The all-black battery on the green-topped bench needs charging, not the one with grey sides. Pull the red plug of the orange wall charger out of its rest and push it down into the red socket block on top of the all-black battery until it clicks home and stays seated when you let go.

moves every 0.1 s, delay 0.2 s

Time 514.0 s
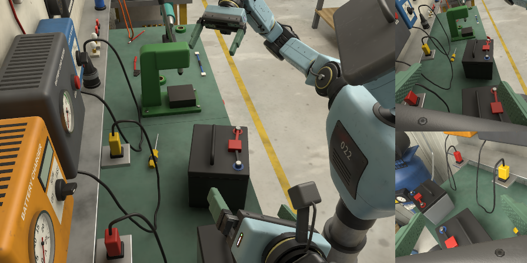C542 R510617463463545419412509546110e575648529 L521609330480541589592538503110e571648269

hold
R500501500 L500499500
Re499503498 L500495500e500495500
Re498504497 L500491500e500490500
Re497504496 L500487500e500487500
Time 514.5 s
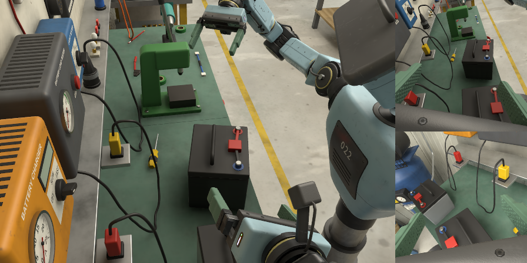C542 R510617463463545419412509546110e575648529 L521608330480541589592538503110e571648269

Re498504495 L500485500e500484500
R500500500e499503495 L500482500e500482500
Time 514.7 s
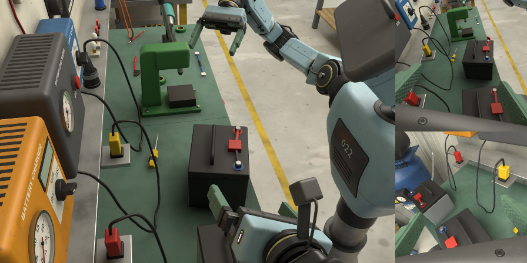C542 R510617463463545419412509546110e574648529 L521606330480541589592538503110e571646269

R500500500e500502495 L500482500e500482500
Re501501495 L500483500e500483500
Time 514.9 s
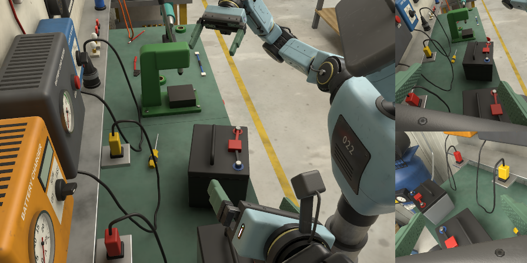C542 R510617463463545419412509546110e574649527 L521603330480541589592538503110e571643269

R500499500e502500495 L500484500e501484500
Re502500496 L500488500e501488500
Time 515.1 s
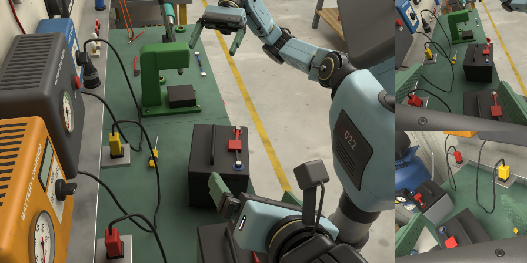C542 R510617463463545419412509546110e574650526 L521599330480541589592538503110e571639269

L500493500e500492500
L500498500
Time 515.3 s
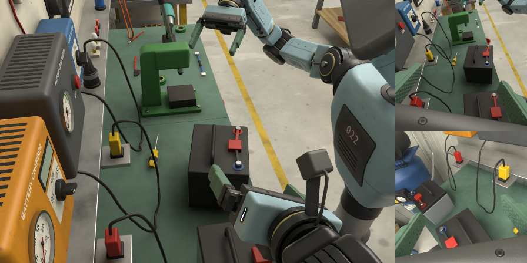C542 R510617463463545419412509546110e574650525 L521596330480541589592538503110e571635269

hold
hold
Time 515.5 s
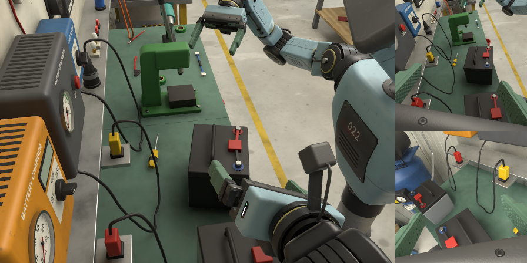C542 R510617463463545419412509546110e574650525 L521594330480541589592538503110e571634269

L500499500
hold
R499500498
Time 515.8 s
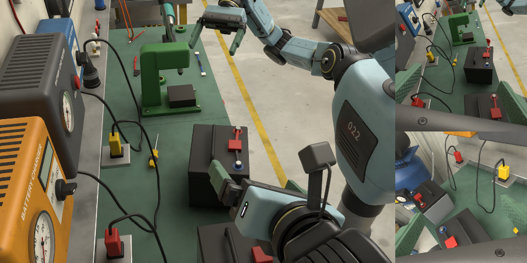C542 R510617463463545419412509546110e574650525 L521594330480541589592538503110e571634269

R492502488500503500500
R484503477501505500500
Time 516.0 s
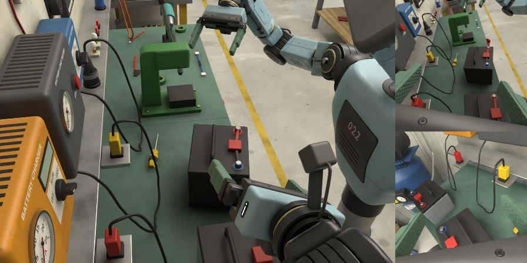C542 R510617463463545419412509546110e574650525 L521594330480541589592538503110e571634269

R480504470502506499500
R479506467502508499500
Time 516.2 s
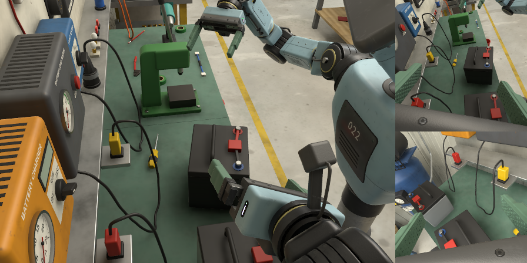C542 R507618459461546420413509548110e574649525 L521594330480541589592538503110e571634269

R480507466501509499500e486478500
R481507466501509499500e469499487
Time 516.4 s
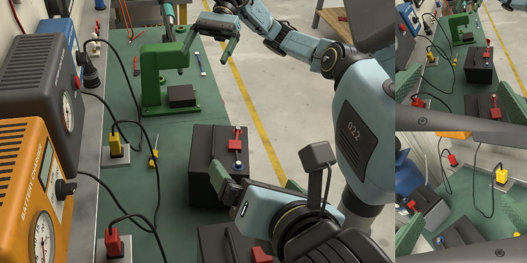C542 R502619452457548423415509553110e573643526 L520594330480541589592538503110e571634269

R480506464501508499500e460510479
R480508458502509499500e455512472
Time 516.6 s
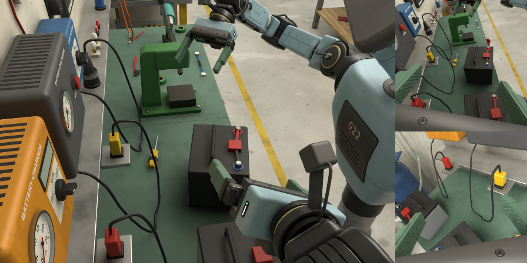C542 R498620445453549427419509558110e571637527 L521594330480541589592538503110e571633269

R481510455502511499500
R483511452502511499500
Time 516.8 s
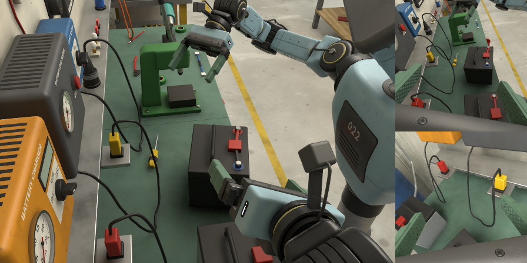C542 R494622437449551431423510563110e562639523 L520594330480541589592538503110e571634269

R485512452502511499500
R486513452502511499500
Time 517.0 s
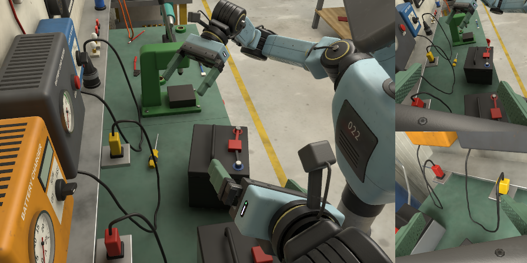C542 R489625427444553436429509570110e552641516 L521594330480541589592538503110e571633269

R488513452502512499500
R490513453502512499500
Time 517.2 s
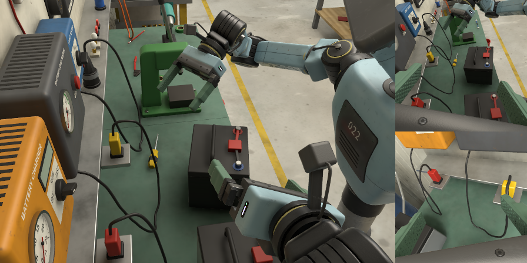C542 R486628417440555442435508575110e542643507 L521594330480541589592538503110e571633269

R491514452503511498500
R492516452503511498500
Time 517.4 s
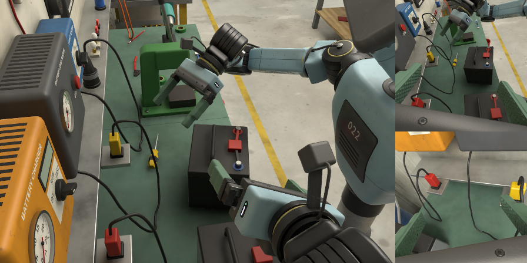C542 R483631407436556448442508581110e534645496 L520594330480541589592538503110e571633269

R493516453502511499500
R494516453502511499500
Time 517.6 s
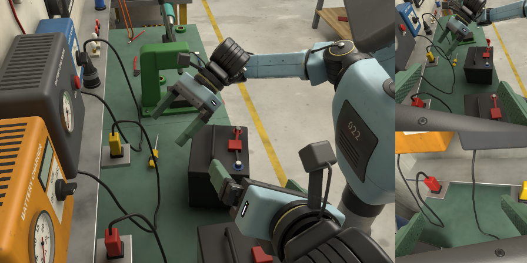C542 R481634396433559455449506586110e528645484 L521594330480541589592538503110e571633269

R494515453502511498500e489491448
R495516452502511498500e490478452
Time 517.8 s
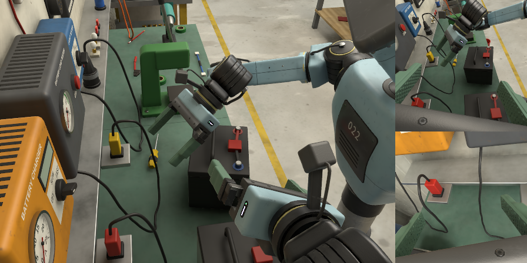C542 R479638386430560462456505590110e524645472 L520594330480541589592538503110e571633269

R494516452503511498500e492468454
R493516452503511498500e496464452
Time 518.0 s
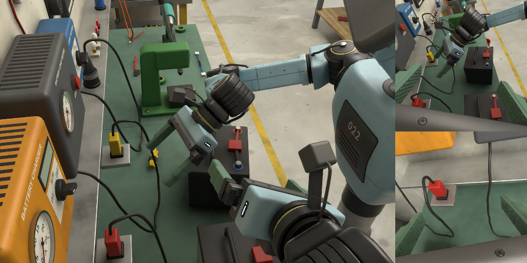C542 R478641376428562470464504593110e521644461 L521594330480541589592538503110e571633269

R492516453502510498500e501466450
R493513461502509498500e506478455
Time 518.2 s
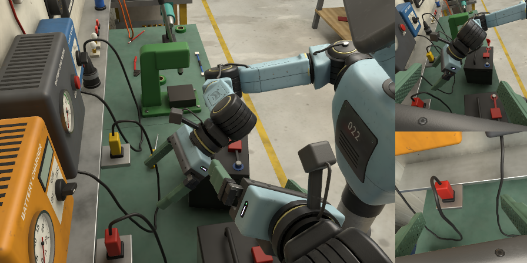C542 R476645365426564478473502596110e519637451 L520594330480541589592538503110e571633269

R493509470501507498500e508486463
R496505484e505493479
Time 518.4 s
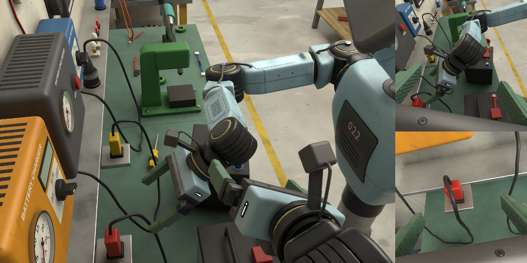C542 R475648355425564485480500598110e519630440 L521594330480541589592538503110e571634269

R499503495500501500500e502498493
R500500500500500500500e500498500
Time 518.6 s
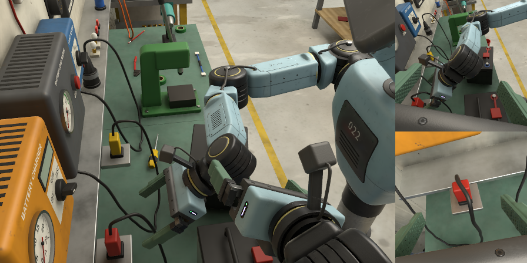C542 R473649350425565489485500599110e521627431 L521594330480541589592538503110e571633269

hold
hold
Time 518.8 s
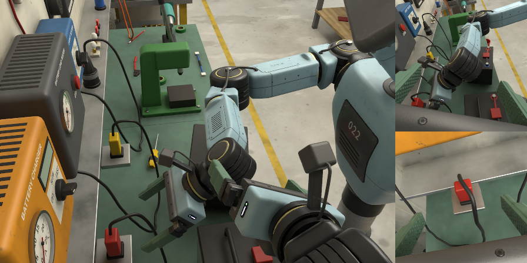C542 R473650349425565489486500599110e521626429 L521593330480541589592538503110e571633269

R490508500
R480518500
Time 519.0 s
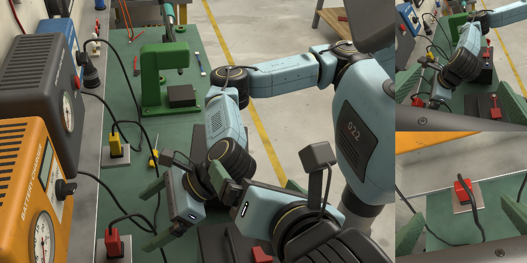C542 R473650349425565489485500599110e521626429 L521594330480541589592538503110e571634269

R474524499
R473525497500500500460
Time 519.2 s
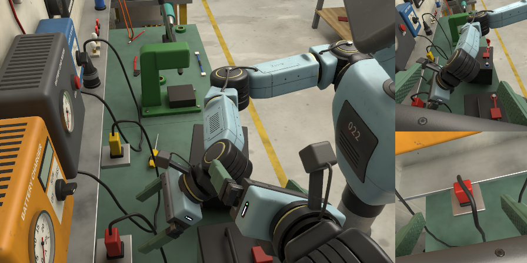C542 R471652349425566489485500599110e521626429 L521594330480541589592538503110e571633269

R474526496500500500460e503502491
R475523496500500500462e504500490
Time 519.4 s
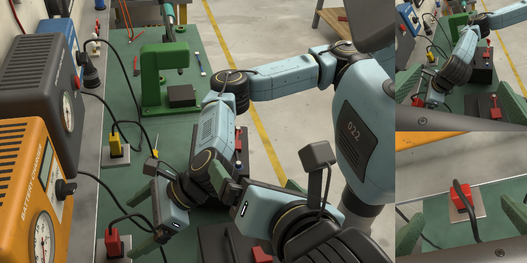C542 R464657349425566489486500599108e522628428 L520594330480541589592538503110e571634269

R478518497
R484515497
